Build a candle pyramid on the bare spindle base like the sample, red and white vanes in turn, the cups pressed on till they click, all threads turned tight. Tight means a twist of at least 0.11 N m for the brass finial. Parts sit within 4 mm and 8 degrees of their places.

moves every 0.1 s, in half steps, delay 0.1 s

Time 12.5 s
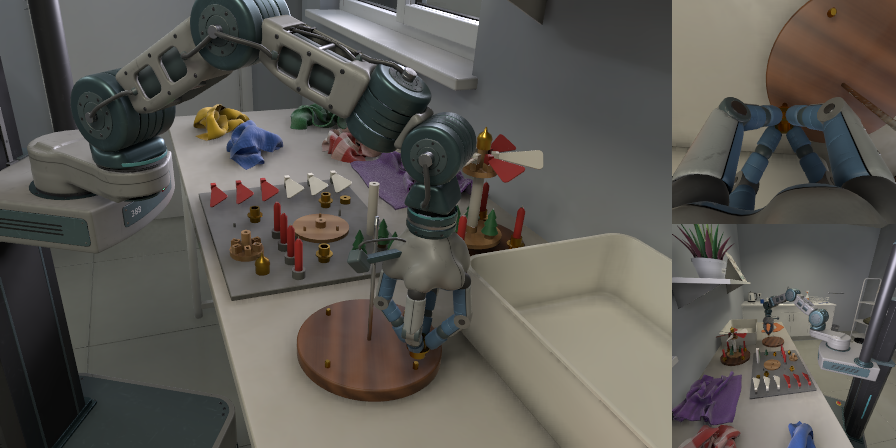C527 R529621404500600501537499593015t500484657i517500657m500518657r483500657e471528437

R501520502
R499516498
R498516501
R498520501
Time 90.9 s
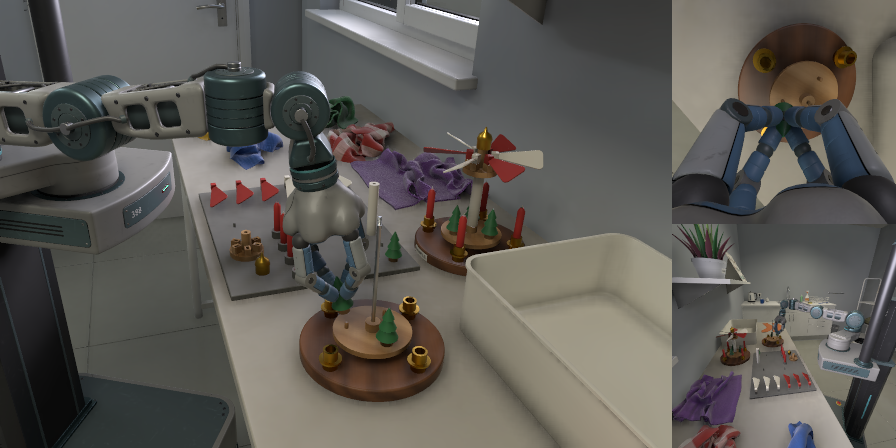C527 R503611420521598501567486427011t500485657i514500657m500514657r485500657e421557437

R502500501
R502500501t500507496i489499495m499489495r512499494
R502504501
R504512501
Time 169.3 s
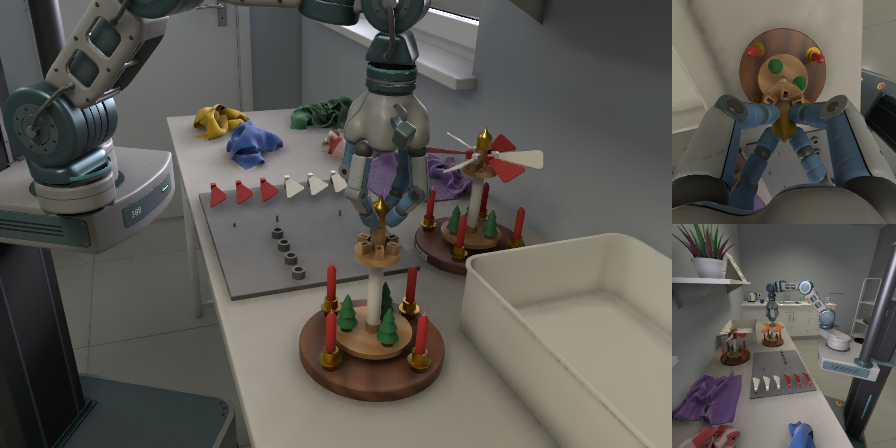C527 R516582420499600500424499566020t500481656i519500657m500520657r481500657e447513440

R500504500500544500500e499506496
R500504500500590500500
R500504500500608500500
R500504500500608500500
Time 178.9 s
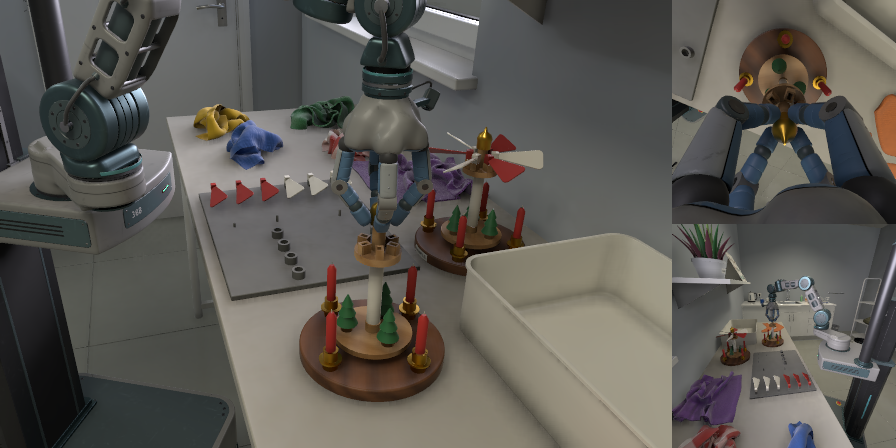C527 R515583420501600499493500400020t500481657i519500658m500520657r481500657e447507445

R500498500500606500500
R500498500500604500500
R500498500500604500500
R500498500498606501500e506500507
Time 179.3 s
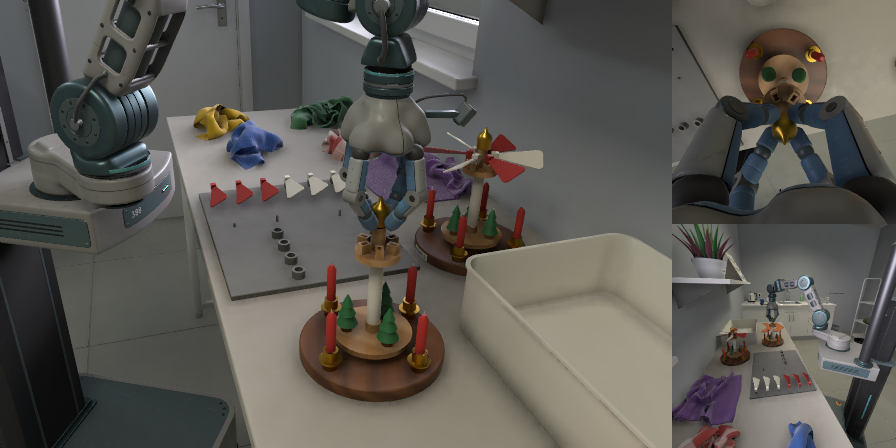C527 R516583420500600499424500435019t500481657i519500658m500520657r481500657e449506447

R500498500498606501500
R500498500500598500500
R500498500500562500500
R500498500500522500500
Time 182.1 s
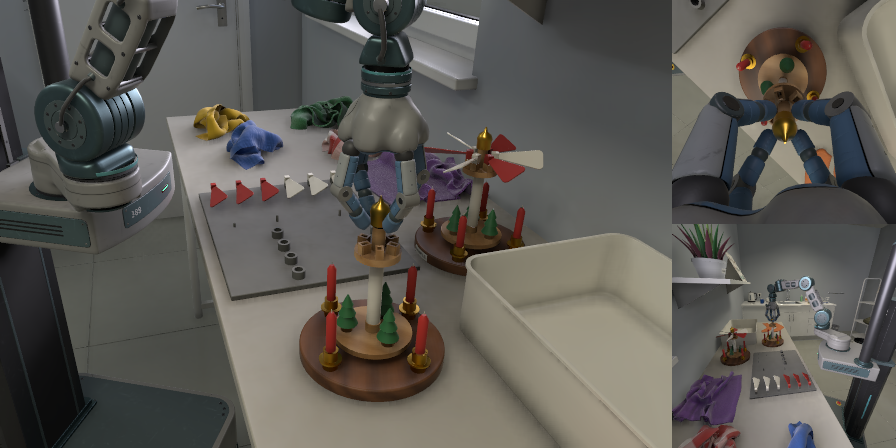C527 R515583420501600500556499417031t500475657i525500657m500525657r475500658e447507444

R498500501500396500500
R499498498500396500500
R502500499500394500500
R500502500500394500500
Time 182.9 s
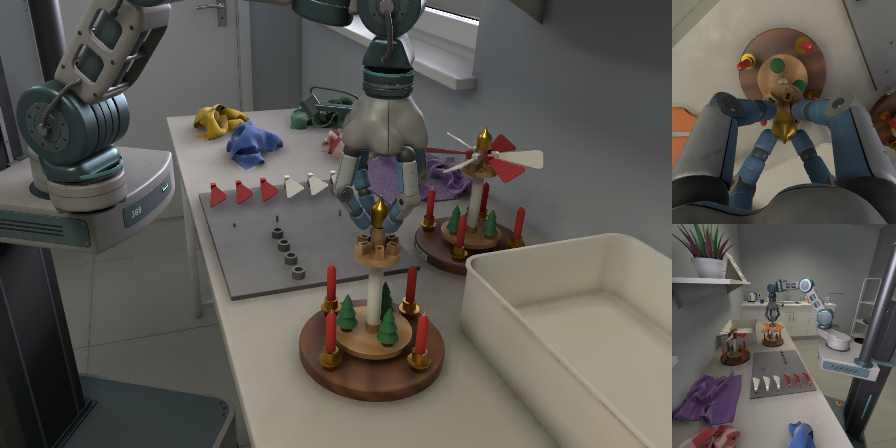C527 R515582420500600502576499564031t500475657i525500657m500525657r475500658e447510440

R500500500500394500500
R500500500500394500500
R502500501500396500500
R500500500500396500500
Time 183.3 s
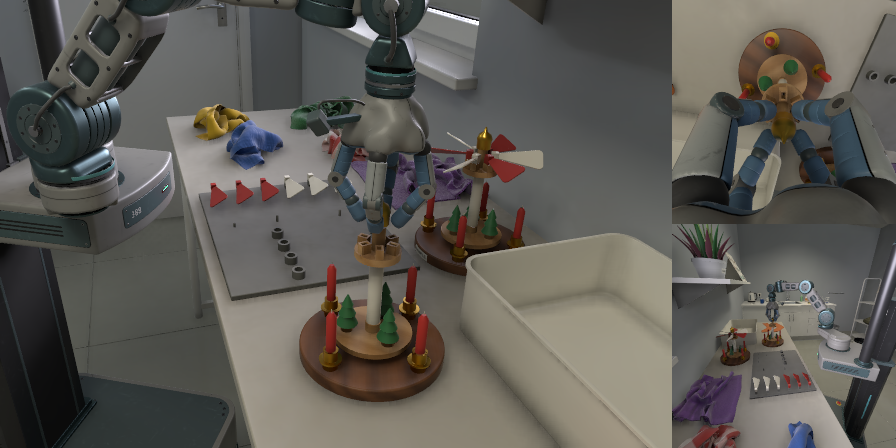C527 R515583420499600501508499600031t500475657i525500657m500525657r475500658e447513439

R500500500500394500500
R500500500500394500500
R500500500500394500500
R498500501499402498500
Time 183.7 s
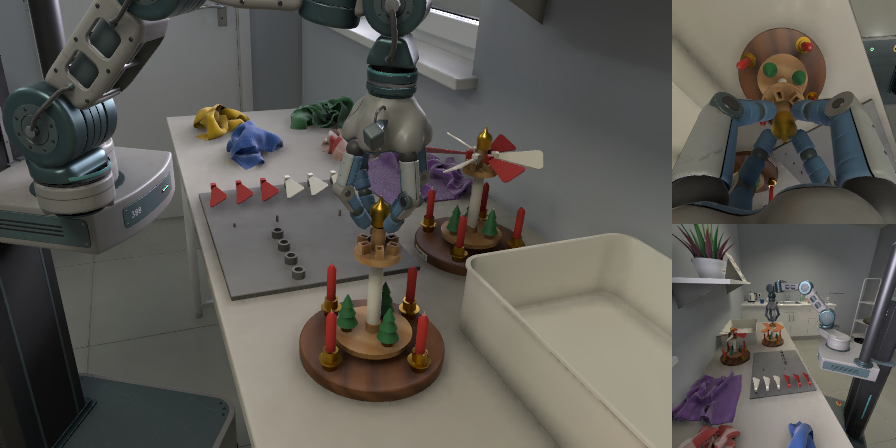C527 R515583420498600500442499582031t500475657i525500657m500525657r475500658e447514439

R501500502499438498500
hold
hold
hold
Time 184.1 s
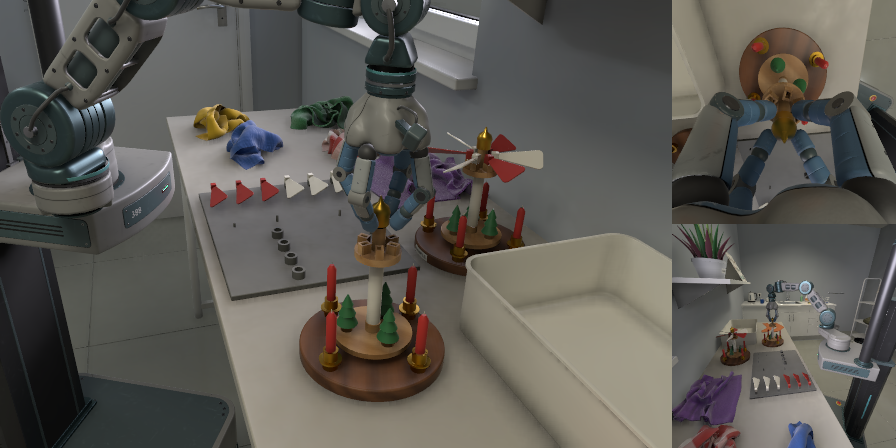C527 R516583420499600500416499555031t500475657i525500657m500525657r475500658e447513440

hold
hold
hold
hold
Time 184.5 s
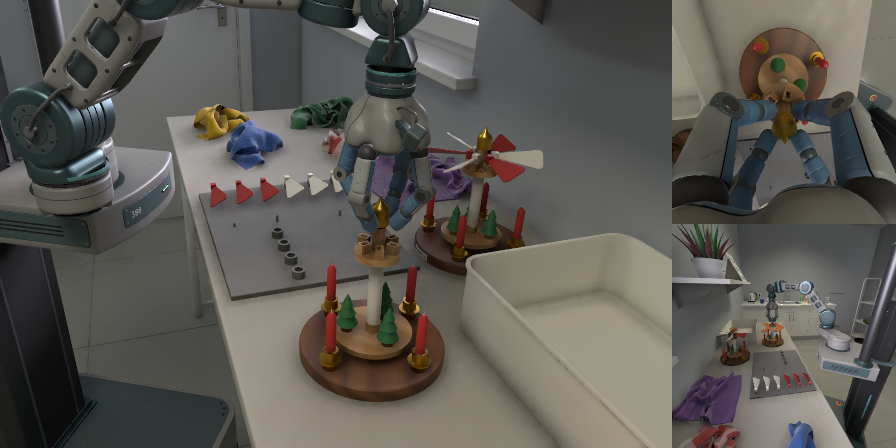C527 R515583420499600500417499555031t500475657i525500657m500525657r475500658e447513440

R500502500
hold
hold
hold
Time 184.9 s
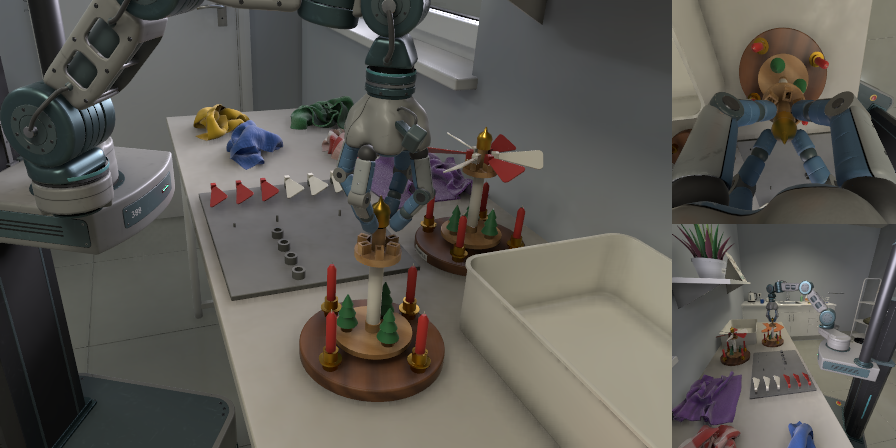C527 R515583420499600500417499555031t500475657i525500657m500525657r475500658e447514440

R500498500500502500500t500505500i496500500m500495500r505500500
R500498500500506500500
R500500500500508500500t500505500i496500500r506500500
R498500501500510500500t500501500i496500500m500495500r506500500e501508496
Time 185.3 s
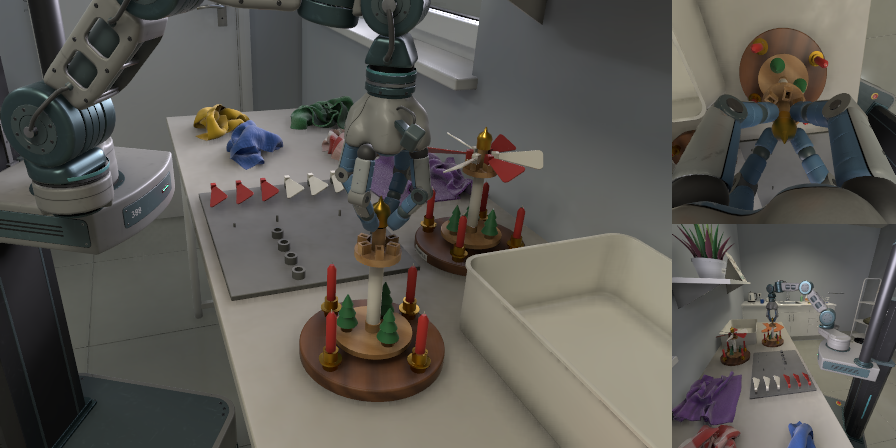C527 R516583420499600500419499558023t500479658i522500657m500521658r479500658e447513440

R498500501500522500500t500502499i499500499m500498499r502500499
R498502499500540500500t500506497i492500496m500492496r508500495
R500502500500568500500t500511495i486500493m500486493r515500492
R500500500501592502500t500513494i483500492m500483491r519500490
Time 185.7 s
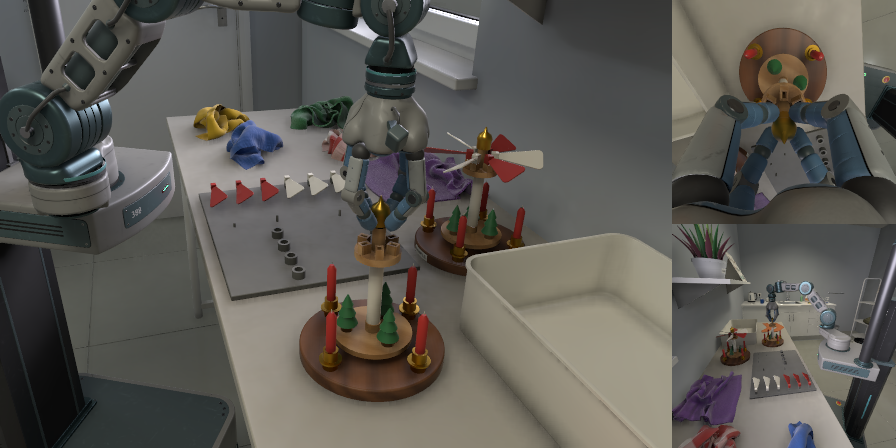C527 R515583420499600500434500575021t500480657i521500657m500520657r480500657e446514439

R500500500500602500500
R498500501500606500500
R498498501500606500500i484500492
R498500501500606500500
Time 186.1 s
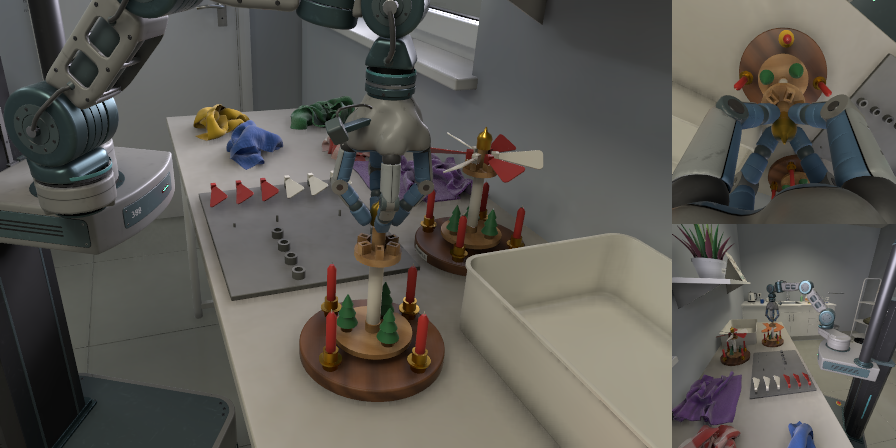C527 R516583420499600501504499600020t500481657i520500657m500519657r481500657e447513439

R498500501500606500500
R498498501502606499500e499496496
R498498501502604499500
R498500501500604500500
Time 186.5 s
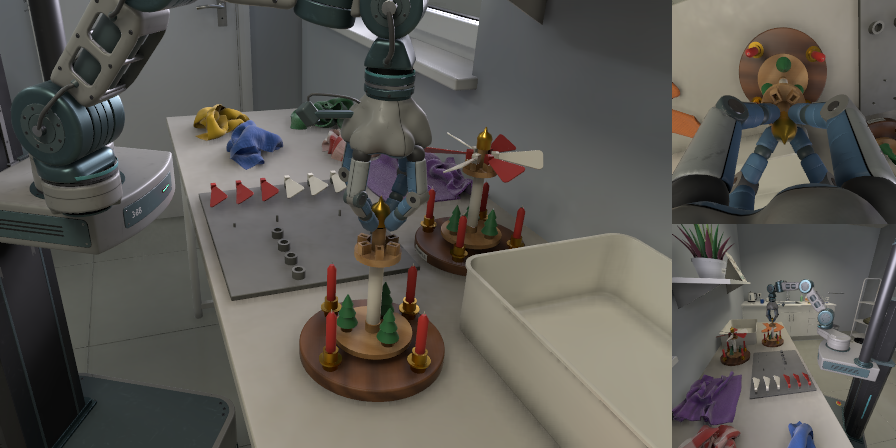C527 R515583420501600501580499560020t500481657i520500657m500520657r481500657e446511440

R498500501501606502500
R498498501501606502500
R498498501500606500500
R499500502500606500500
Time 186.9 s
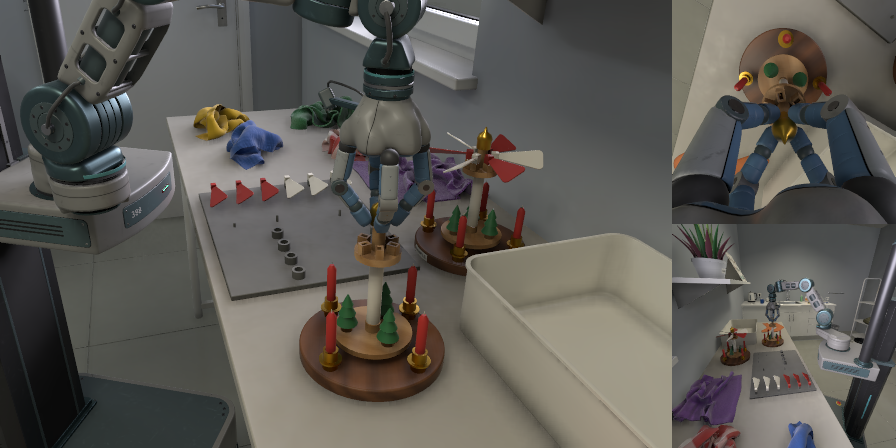C527 R515583420500600501600500495020t500481657i520500657m500520657r481500657e447509441

R499500502500606500500e497498503
R499498502500606500500
R498498501500604500500
R501500502500604500500
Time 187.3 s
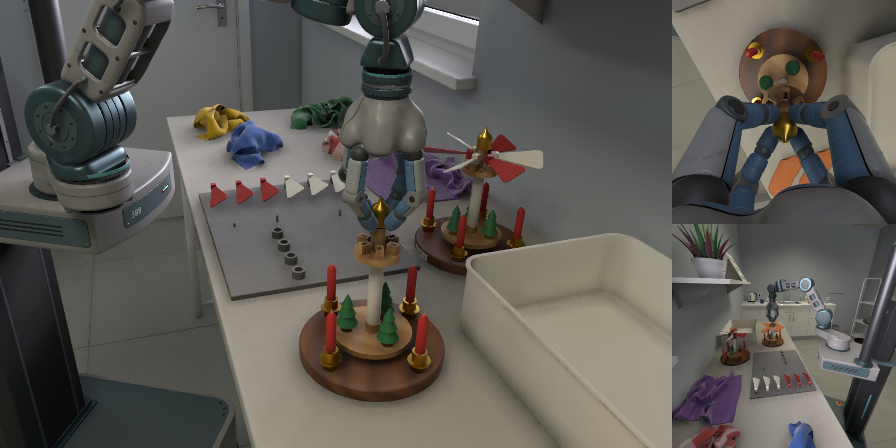C527 R515583420501600500559499419020t500481657i520500657m500520657r481500657e447508443

R501500502499606498500
R500498500499606498500
R500498500500606500500
R500500500500606500500
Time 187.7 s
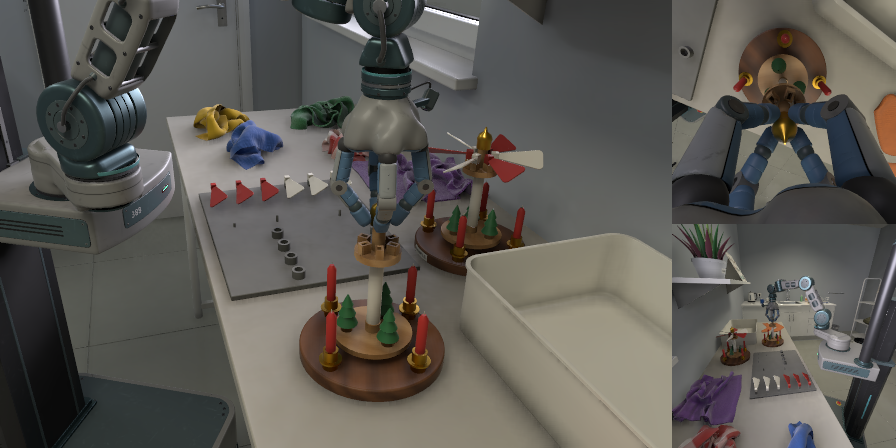C527 R515583420501600499483499401020t500481657i520500657m500520657r481500657e448507445

R500500500500604500500
R500498500500604500500
R500500500500606500500e504500505
R500500500500606500500
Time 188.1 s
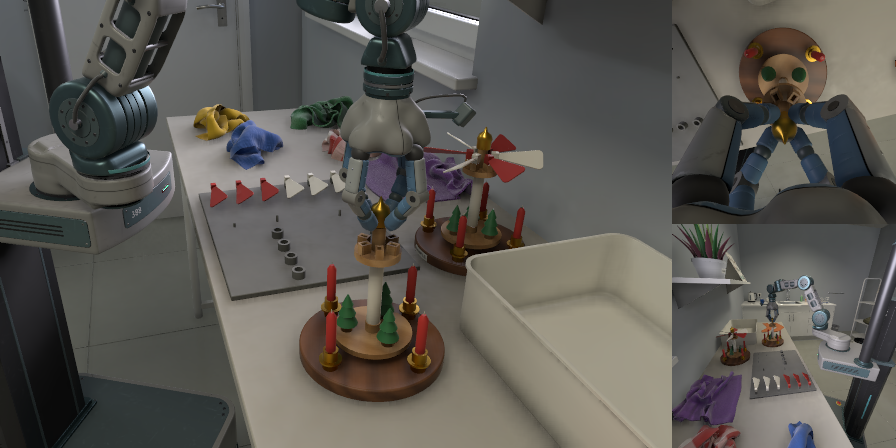C527 R515583420500600499424499434020t500481657i520500657m500520657r481500657e449506447

R500498500500606500500
R500500500498598501500
R500500500498562501500
R500498500500522500500
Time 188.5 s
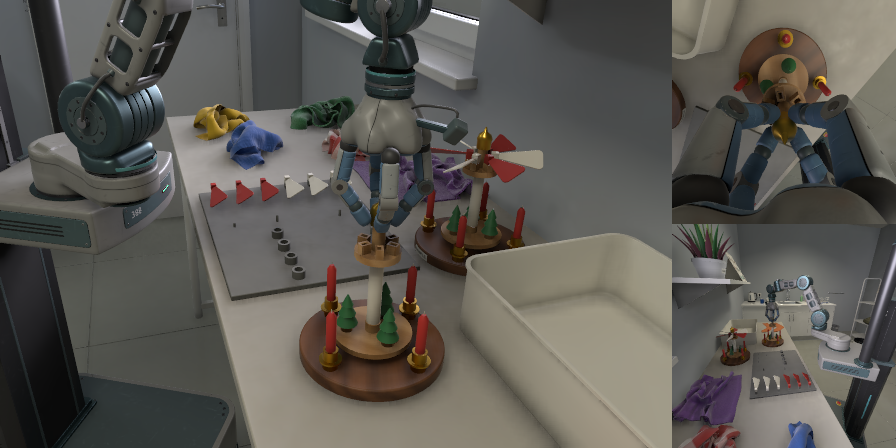C527 R515583420499600499400499502020t500481657i520500657m500520657r481500657e450506448

hold
hold
hold
hold
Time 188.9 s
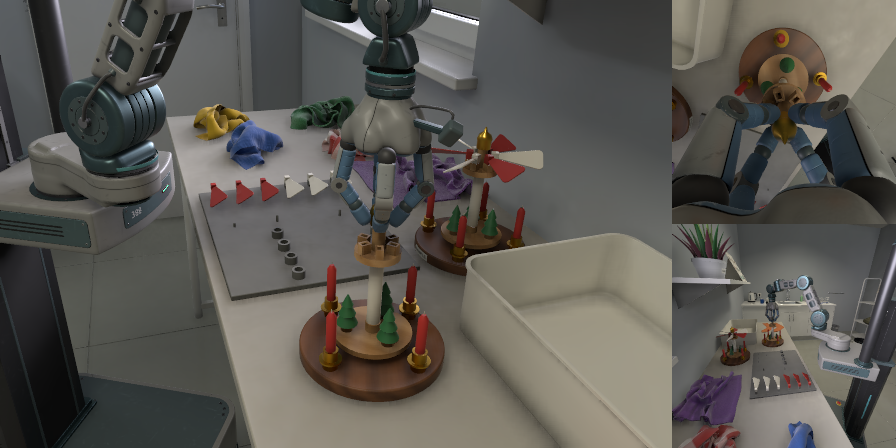C527 R515583420499600499400499506020t500481657i520500657m500520657r481500657e450506449

hold
hold
hold
R498498501500496500500t500506497i492500496m500491496r509500496
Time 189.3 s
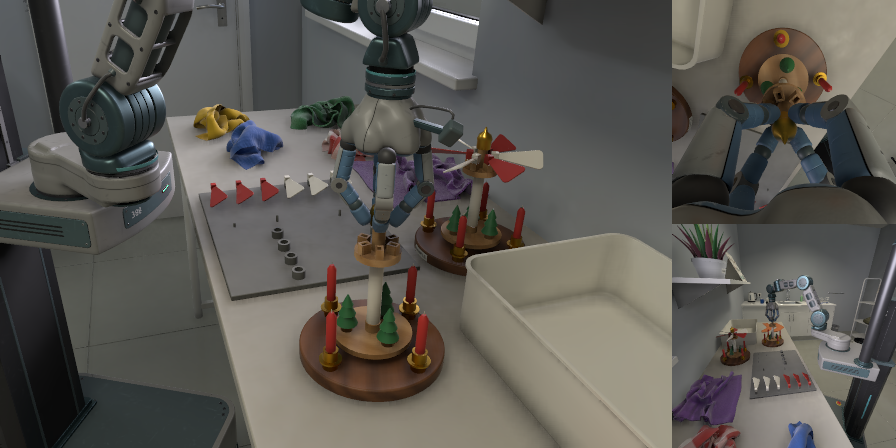C527 R515583420499600499400499506020t500481657i520500657m500520657r481500657e450506449

R498498501500490500500t500500499i501500500m500501500r501500500
R500498500500476500500t500498500i502500500m500502500r498500500
R500498500500458500500t500496500i504500500m500504500r496500500
R499498498500430500500t500497500
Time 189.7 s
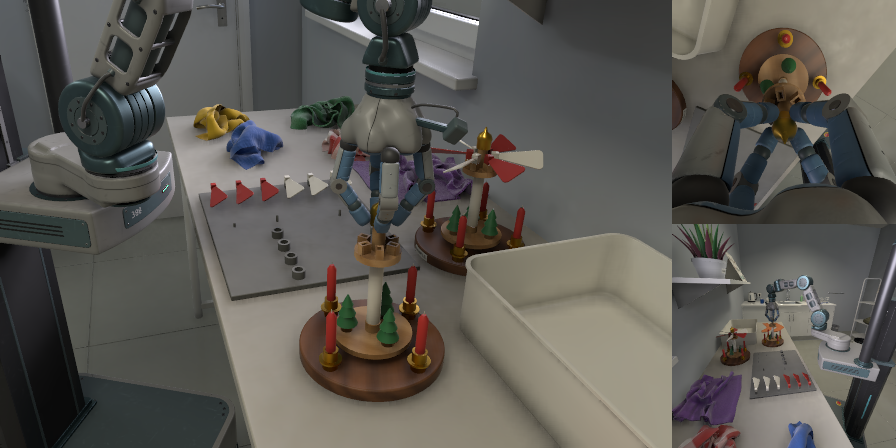C527 R515583420499600499401499487025t500478657i522500657m500522657r479500658e450506448

R498500501500406500500i501500500
R498500501500396500500t500499500r498500500e490502486
R500500500500394500500t500499500i500500501m500501500
R499500498500396500500
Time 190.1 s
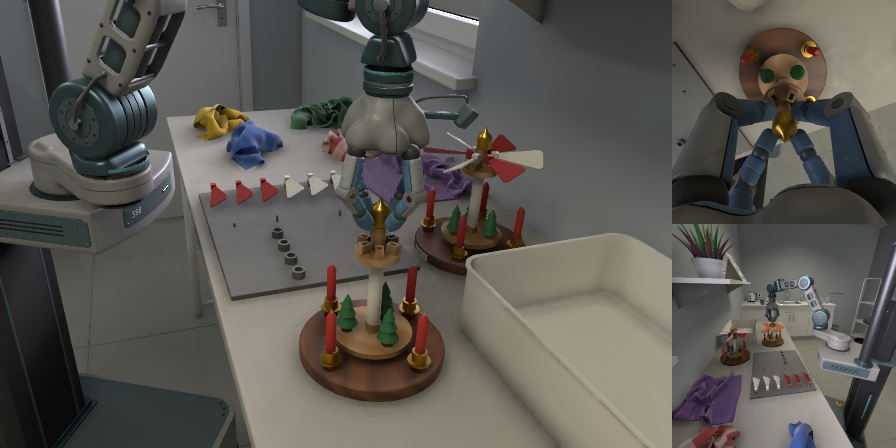C527 R515583420500600498428499430029t500476657i524500657m500524657r476500658e449506447

R501500502500396500500i501500500r499500500
R500500500500394500500i501500500
R499500498500394500500
R499500498500394500500
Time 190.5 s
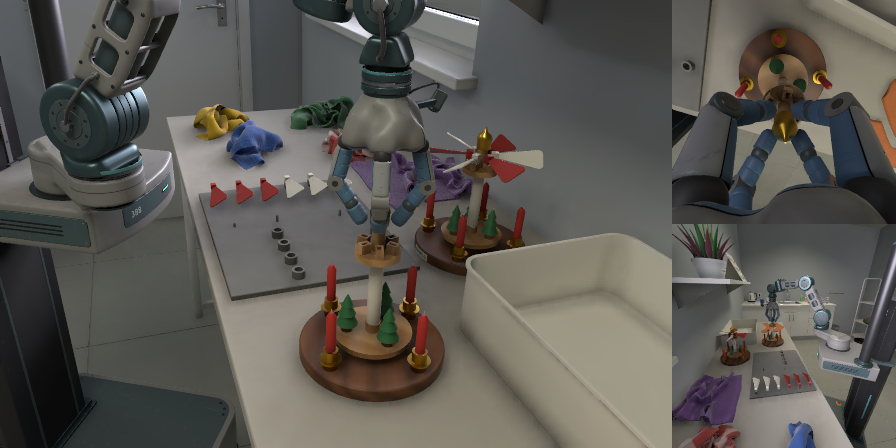C527 R515583420501600499499499400030t500475657i525500657m500525657r475500658e447506445

R501500502500394500500e494508485
R500500500500396500500
R498500499501396502500
R500500500500394500500
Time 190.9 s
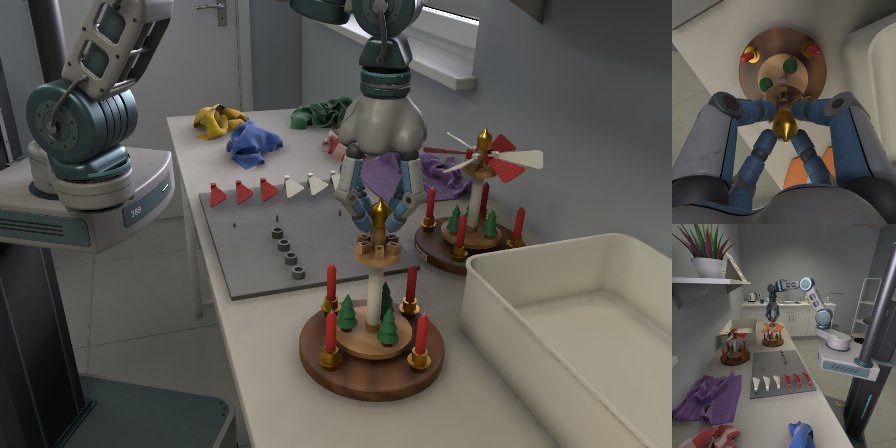C527 R515583420502600500570499429030t500475657i525500657m500525657r475500658e446508443

R501500502500394500500
R499500498500396500500
R502500499500394500500
R500500500500394500500e501514489
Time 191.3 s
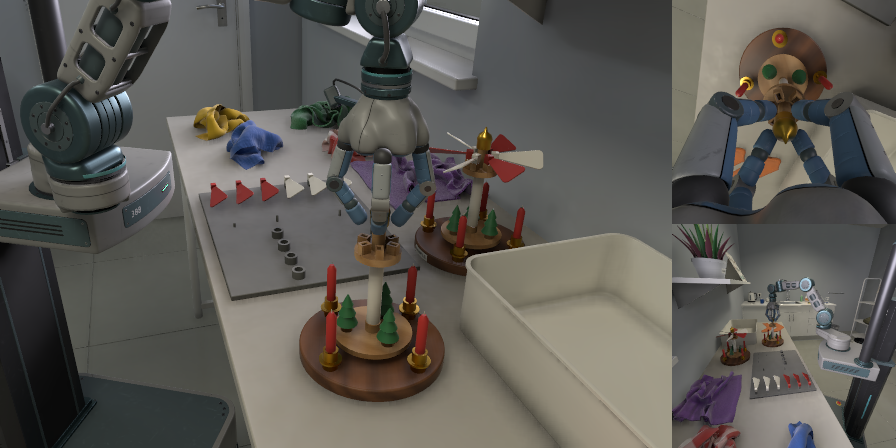C527 R515583420501600501599499511030t500475657i525500657m500525657r475500658e446509441

R500500500500396500500
R500500500500396500500
R501500502500394500500
R500500500500394500500
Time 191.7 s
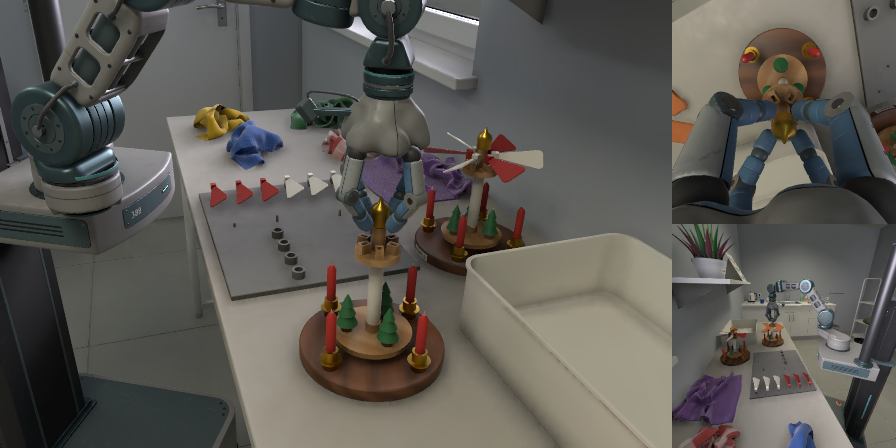C527 R515583420500600502562499578030t500475657i525500657m500525657r475500658e446512439

R500500500500394500500
R500500500498394501500
R500500500498396501500
R500500500500396500500
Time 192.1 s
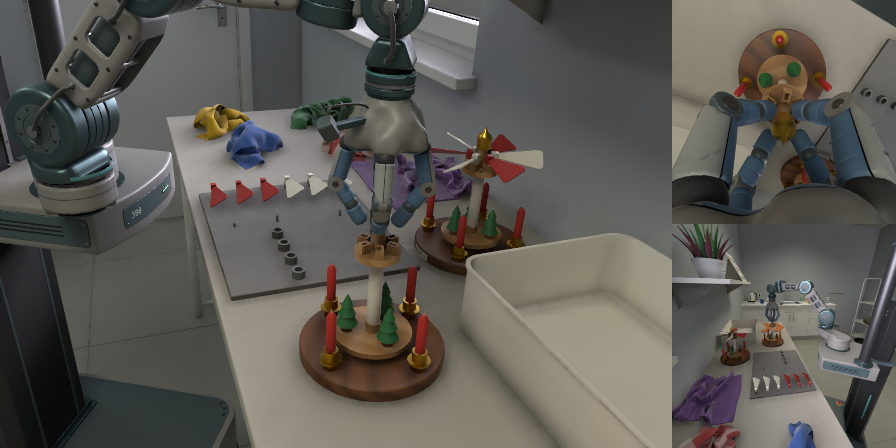C527 R515583420499600501498499600030t500475657i525500657m500525657r475500658e447513439

R500500500500394500500e499510498
R500500500500394500500
R501500502500402500500
R502500501500438500500
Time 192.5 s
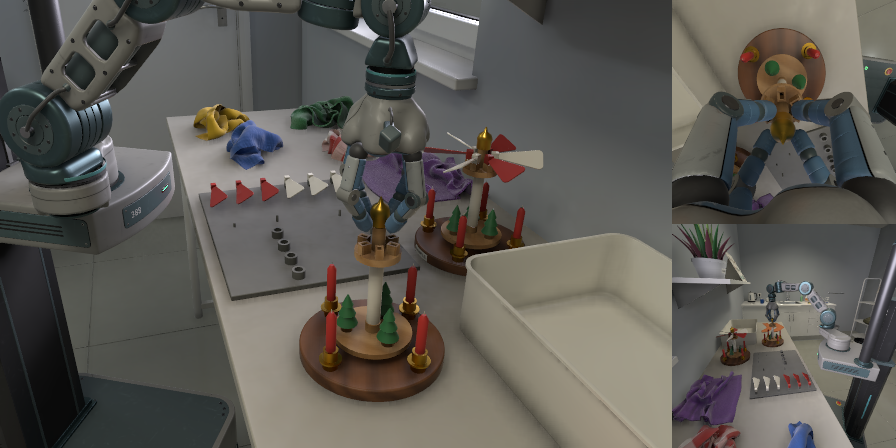C527 R515583420498600500422499563030t500475657i525500657m500525657r475500658e447514439

hold
hold
hold
R500498500500504500500t500504500i495500500m500496500r505500500
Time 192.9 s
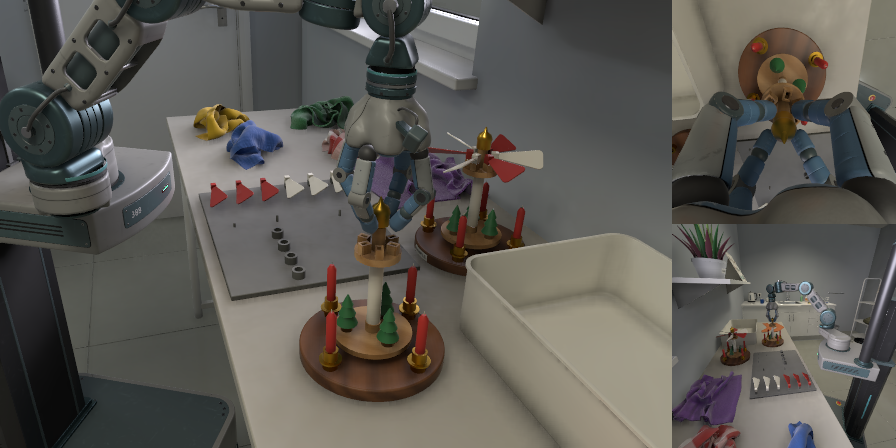C527 R515583420498600499416499555030t500475657i525500657m500525657r475500658e447514439

R500498500500506500500
R500500500499508498500t500504500i495500500m500496500r505500500
R500500500500510500500i495500500m500496500r506500500
R498500501500522500500t500502499i496500498m500497499r504500498
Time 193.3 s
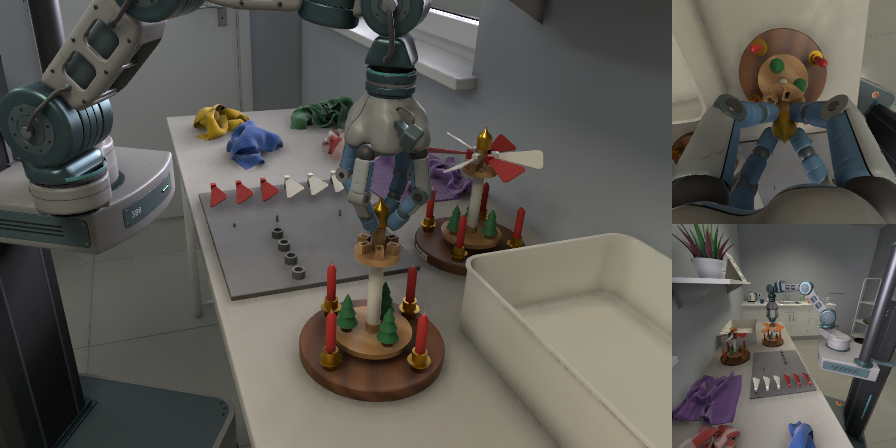C527 R515583420499600499419499559024t500479658i521500658m500521657r479500658e447514439

R500502500500540500500t500506497i490500495m500491496r511500495
R499500498500568500500t500511495i483500491m500485492r517500491
R499500498500592500500t500511494i482500490m500483491r519500490
R500500500500602500500e499500496
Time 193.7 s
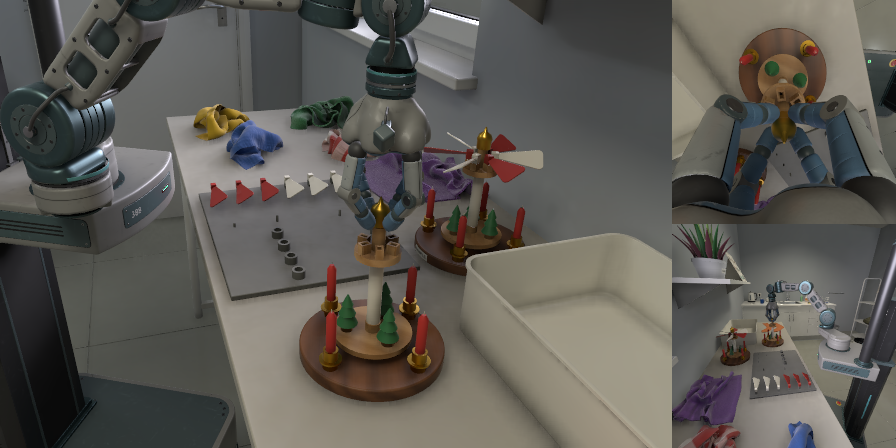C527 R515583420499600500448499585020t500480657i520500657m500520657r480500658e447514439

R500500500500606500500t500510495i483500491m500484492
R500500500500606500500
R498500501500606500500
R498498499500606500500
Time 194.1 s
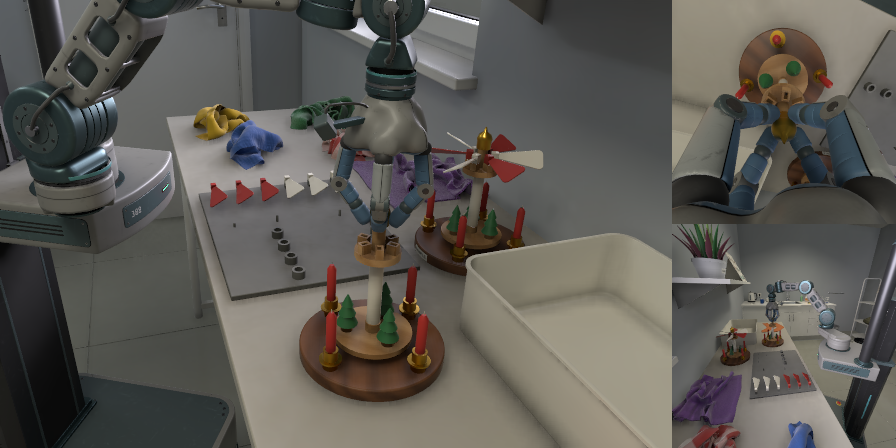C527 R515583420499600501524499597020t500480656i519500657m500519657r481500657e447513439

R498498499500606500500
R498500501500606500500
R498500501500606500500
R498498501502604499500
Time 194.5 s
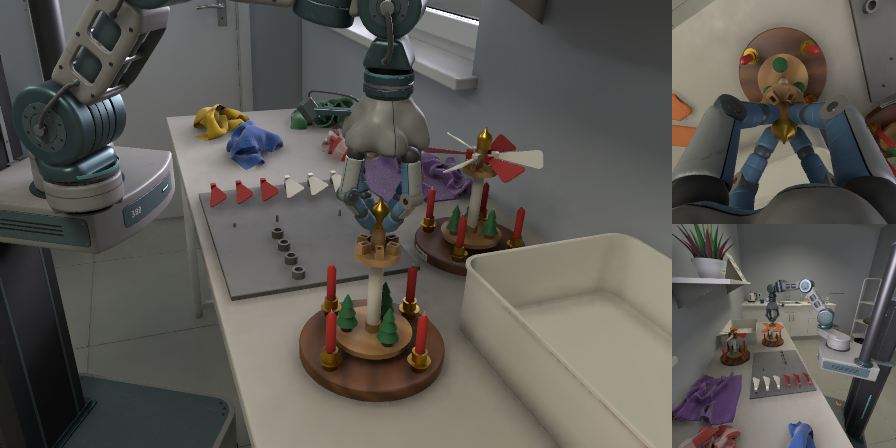C527 R515583420501600501591499542020t500480656i519500657m500519657r481500657e446510440

R498498501502604499500e498498499
R498500501501606502500
R498500501501606502500
R498500501500606500500
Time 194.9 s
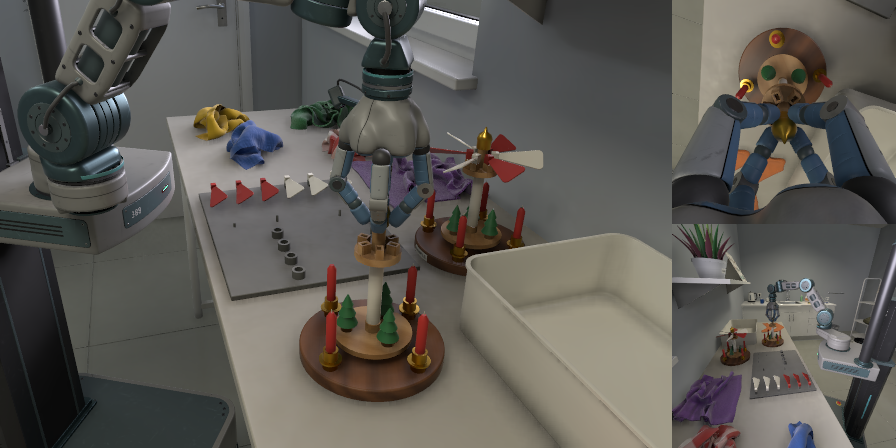C527 R515583420501600501597499475020t500480656i519500657m500519657r481500657e446510441

R498498501500606500500
R498498501500606500500
R498500501500606500500
R498500501500604500500
